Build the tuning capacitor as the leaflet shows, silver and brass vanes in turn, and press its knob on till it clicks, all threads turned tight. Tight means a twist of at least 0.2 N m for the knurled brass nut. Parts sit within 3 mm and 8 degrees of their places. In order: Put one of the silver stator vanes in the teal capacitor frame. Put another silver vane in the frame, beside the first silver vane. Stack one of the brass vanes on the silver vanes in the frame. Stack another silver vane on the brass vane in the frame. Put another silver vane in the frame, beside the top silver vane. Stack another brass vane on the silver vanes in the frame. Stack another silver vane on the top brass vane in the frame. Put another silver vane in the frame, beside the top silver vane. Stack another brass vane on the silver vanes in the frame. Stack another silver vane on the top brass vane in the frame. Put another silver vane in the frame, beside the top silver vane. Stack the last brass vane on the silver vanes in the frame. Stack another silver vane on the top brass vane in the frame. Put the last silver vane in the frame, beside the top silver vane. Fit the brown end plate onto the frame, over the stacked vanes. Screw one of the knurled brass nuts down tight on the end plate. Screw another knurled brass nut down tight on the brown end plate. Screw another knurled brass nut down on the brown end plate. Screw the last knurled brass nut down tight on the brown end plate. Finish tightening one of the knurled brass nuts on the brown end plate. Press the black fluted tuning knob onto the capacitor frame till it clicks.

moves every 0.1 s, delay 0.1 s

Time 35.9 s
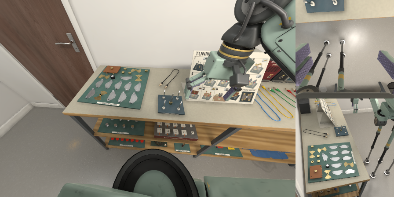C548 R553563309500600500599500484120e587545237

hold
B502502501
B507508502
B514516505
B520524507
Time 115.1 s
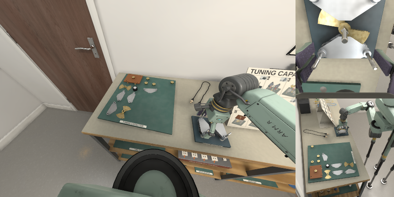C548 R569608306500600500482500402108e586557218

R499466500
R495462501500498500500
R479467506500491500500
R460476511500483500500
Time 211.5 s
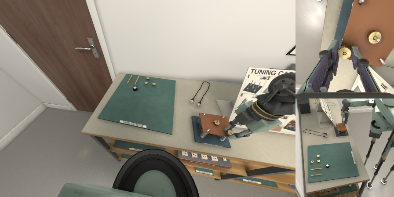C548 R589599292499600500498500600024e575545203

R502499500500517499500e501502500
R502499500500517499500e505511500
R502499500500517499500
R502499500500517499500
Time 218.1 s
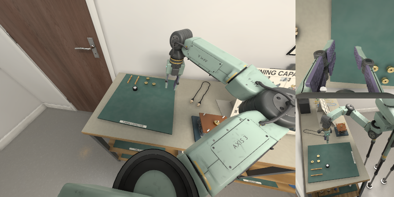C548 R534596367500600499400500499038e577554294

R469508542501457500500
R472509539501461500500
R475509534501465500500
R480510529501469500500
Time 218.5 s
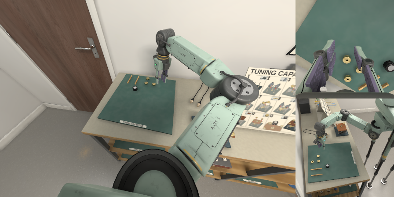C548 R521600384500600499419500441038e565558311

R484512524501474500500
R490514516501483500500
R495514508501492500500
R499509503501497500500
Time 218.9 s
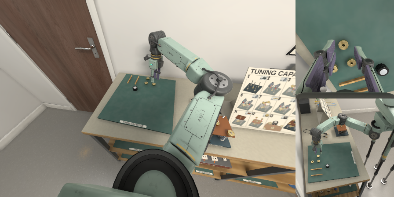C548 R514605393500600499443500418038e559561317

hold
hold
R501507500
R501514500
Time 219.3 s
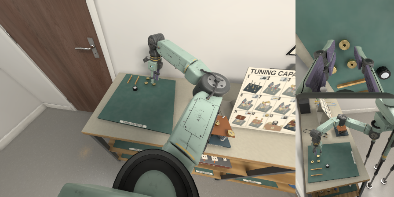C548 R514607394500600500444500417038e559562317

R501517500
R500515500
R500512500
R500510500
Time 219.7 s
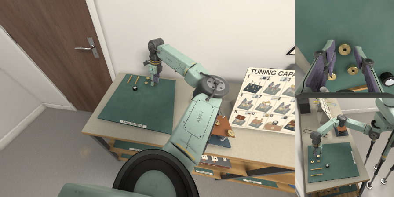C548 R514614394500600500444500417038e560565317

R501506500
hold
R500500500
hold
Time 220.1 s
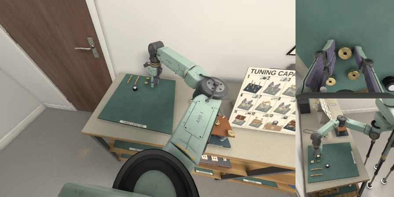C548 R515616394500600500444500417038e560566317

R499500500500501500480
hold
hold
hold
hold
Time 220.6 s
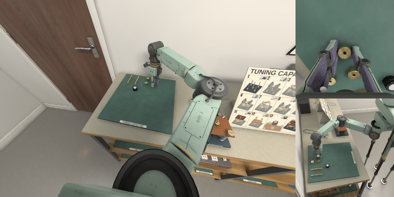C548 R514616394500600500443500418025e560566317

hold
R501500500500500500492
hold
R500500500
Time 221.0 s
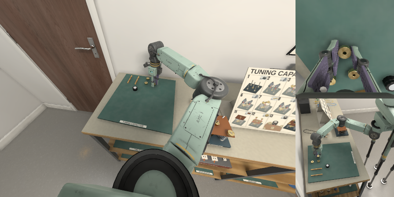C548 R515616394500600500443500418024e560566317

hold
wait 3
R500488500
R501474499500499501500
R507464493500497500500
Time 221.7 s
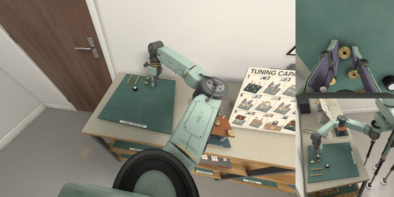C548 R514614394500600500443500418024e560565317

R516463485500495500500e511477485
R528471472500492500500e525476470
R540481460499490500500
R545487455499490500500
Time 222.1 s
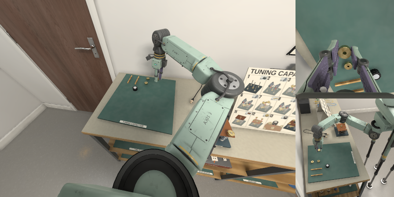C548 R524599384500600501452501412024e570555304

R545489454499489501500
R547489453499489500500e530487445
R546489453499489500500e524486445
R547488453499489500500
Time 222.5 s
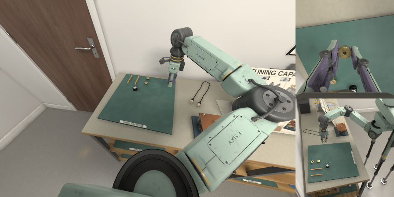C548 R543594364500600501466501406024e583551281

R547489453499489500500e519500446
R547490453498489500500e512490443
R546492453499489500500e508492443
R546494453499489500500e506501446
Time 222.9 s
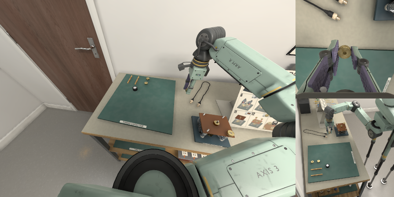C548 R563589343500600501483501402024e589549256

R546497455499490500500e501497447
R541499459499491500500e497495453
R537500462499491500500e497502460
R532501468500492500500e494497466
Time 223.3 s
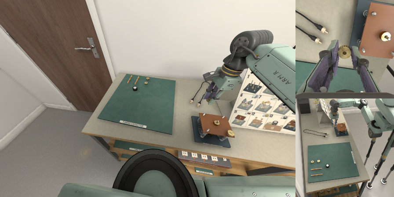C548 R581588324499600500497500400024e588549235

R528502472500494500500e493494470
R521507479
R514512487
R507513494
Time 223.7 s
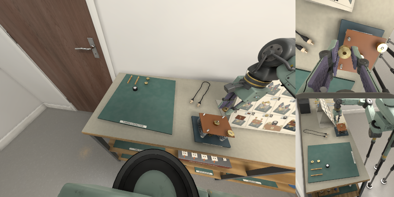C548 R592590313499600501505501400024e587550225

R502511498
hold
hold
R500500500
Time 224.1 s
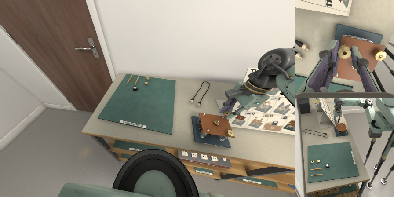C548 R593594312499600500505500400024e587552224

hold
hold
R500502499
R500505499
R500506500
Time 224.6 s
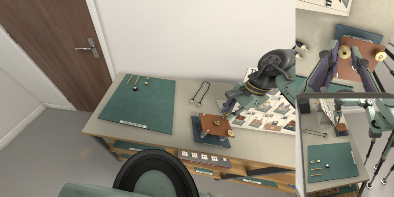C548 R593595312499600500505500400024e587552224

R500506500
hold
hold
R500500500
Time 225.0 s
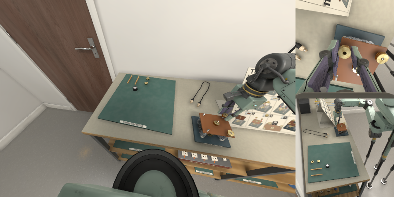C548 R593597312499600500505500400024e587553223

hold
R500500500500500500508
R500502500
R500504500500502500500
R500504500500509500500
R500503500500518500500
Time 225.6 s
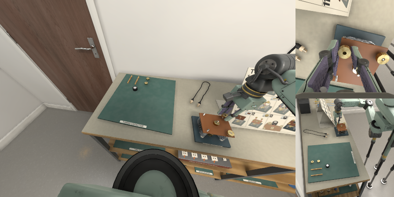C548 R593598312499600500502500400024e587553223

R500502500500533500500
R500501500500547500500
R500501500499553500500
R500501500499551500500
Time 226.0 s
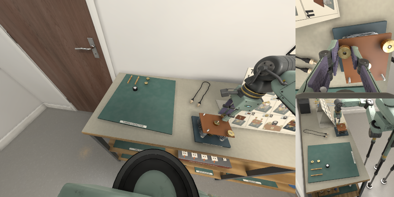C548 R593598312499600501448500414024e585548223

R500500500500531500500
R500500500500511500500
hold
hold
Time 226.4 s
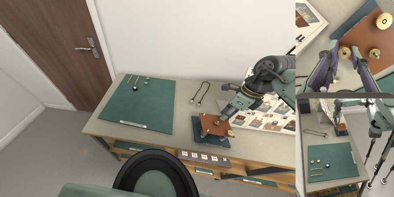C548 R593598312499600500420500440024e584545222

R500500499500500500510
R500500497
R503500492
R507500489
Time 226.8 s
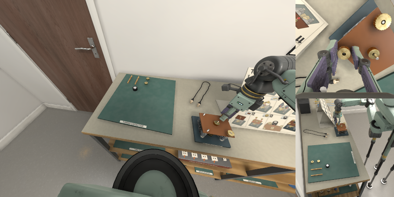C548 R593598310499600500420500440034e584545221

R508500494
R505500503500500500493
R494500515
R485500521e502492519
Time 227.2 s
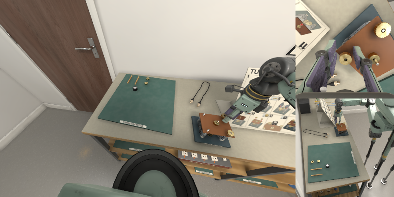C548 R594599311499600500420499440029e584546222

R486500516
R493500503
R505500486
R515500478
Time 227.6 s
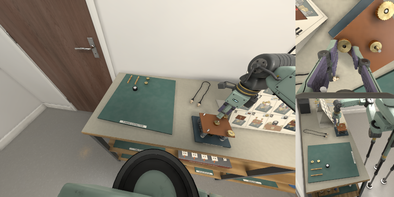C548 R592598313500600500420500440028e584544223

R514500484500500500500
R507500498
R495500514
R485500522
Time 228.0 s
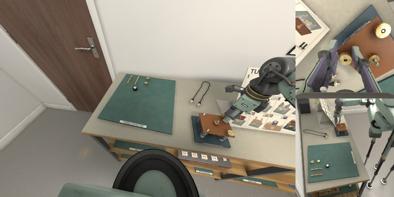C548 R595598311499600500420499440029e584544222

R485500517
R493500502
R505500486
R515500478
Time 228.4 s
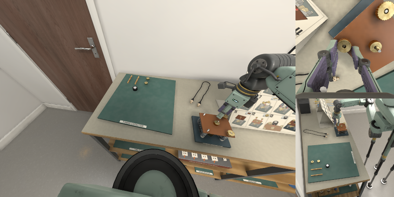C548 R592598313500600500420500440028e584544223

R514500485
R508500497
R495500513
R485500522
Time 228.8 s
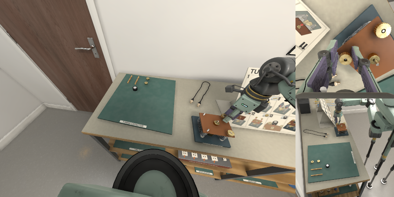C548 R594598311499600500420500440029e584545222

R485500516
R493500502
R505500487
R515500478
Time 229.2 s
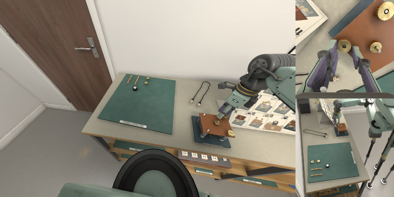C548 R592598313500600500420500440028e584544223

R514500484
R507500498
R495500514
R485500522
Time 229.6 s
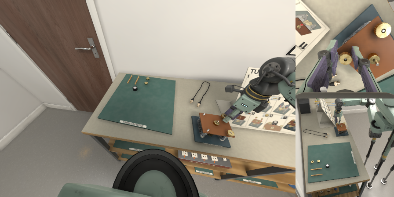C548 R595598310500600500420500440028e583545220

R485500516
R493500502
R505500486
R515500478
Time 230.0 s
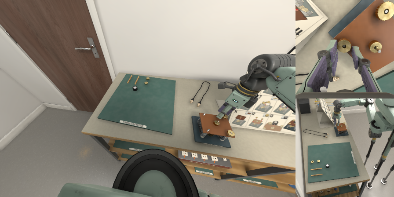C548 R592599313500600500420500440028e584544223

R514500484
R507500498
R495500514
R485500522
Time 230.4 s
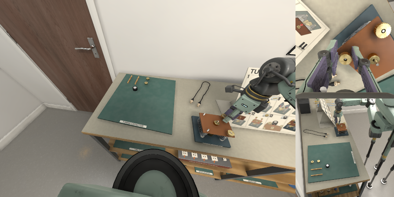C548 R594599311499600500420500440029e584545222

R486500516
R493500502
R505500486
R515500478
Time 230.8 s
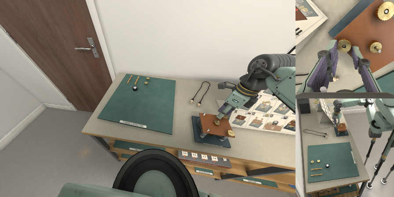C548 R592599313500600500420500440029e584544223

R514500484
R507500498
R495500514
R485500522
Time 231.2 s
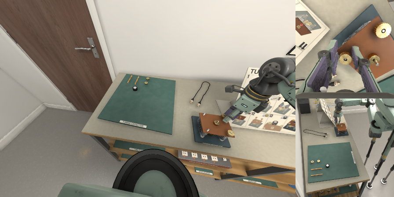C548 R594599311499600500420500440029e584545222

R486500516
R493500502
R505500486
R515500478
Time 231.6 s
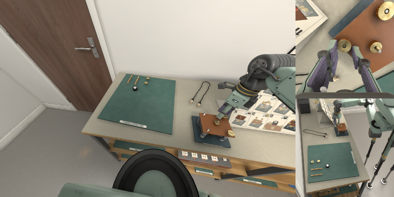C548 R592599313500600501420500440028e584545223

R514500484
R507500498
R495500514
R485500522
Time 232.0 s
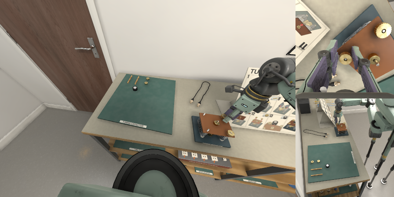C548 R594599311499600500420499440029e584545222

R485500516
R492500504
R502500493
R508500489
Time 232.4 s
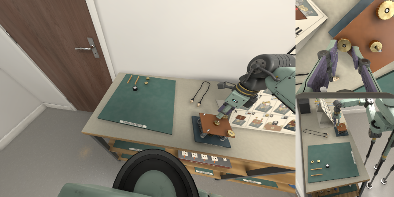C548 R591599314500600500420500440028e584545224

R507500492
hold
hold
hold
R504500493
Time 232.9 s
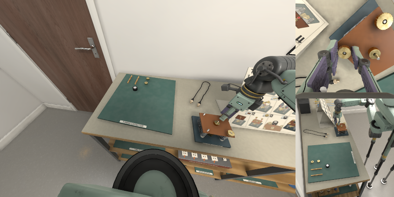C548 R593599312500600500420500440027e584545222

R507500488
R508500492
R505500501
R494500514
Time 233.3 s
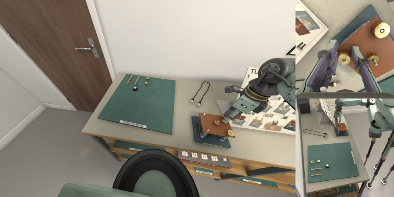C548 R596599309500600500420500440027e584546220

R485500521e502491519
R486500516e501493513
R493500503
R505500487
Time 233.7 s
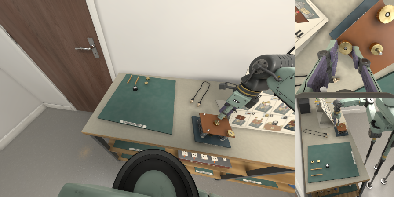C548 R591599315500600500420500440027e584544224

R515500478
R514500484
R507500498
R495500514
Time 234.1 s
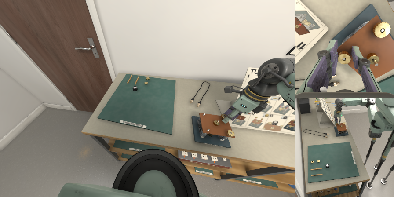C548 R596599309500600501420500440027e583545220

R485500522
R486500516
R493500503
R505500487
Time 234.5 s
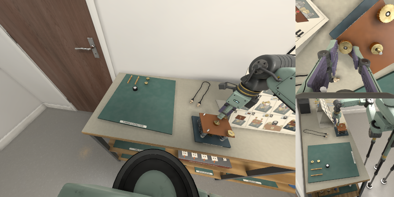C548 R591599315500600500420500440027e584544224

R515500478
R514500485
R508500497
R498500506
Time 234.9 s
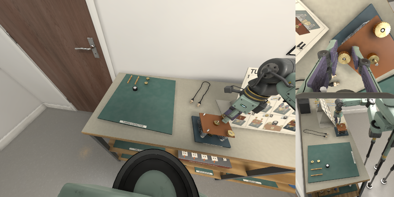C548 R596599309500600500420500440027e583546220

R491500509
R491500508
hold
hold
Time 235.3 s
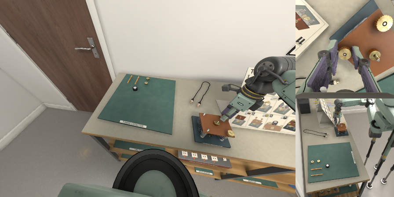C548 R593599312500600500420500440027e584545222

hold
R499500501500500500485
hold
hold
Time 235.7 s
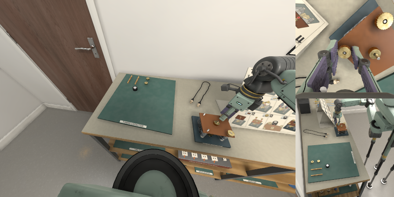C548 R593599312500600500420500440025e584545222

hold
hold
hold
hold
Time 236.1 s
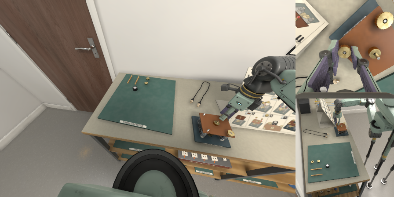C548 R593599312500600500420500440024e584545222

hold
R500500500500523500500e502505500
R500500500500545500500
R500500500500550500500e499498500
R500500500500548500500e501503500
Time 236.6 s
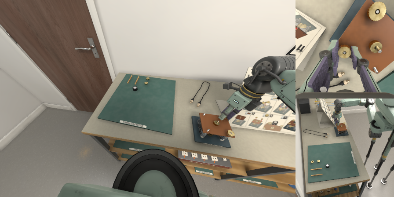C548 R593599312500600500403500478024e584545222

R500500500500544500500
R499500500500540500500e500500500
R499500500500536500500e502505500
R499500500500533500500
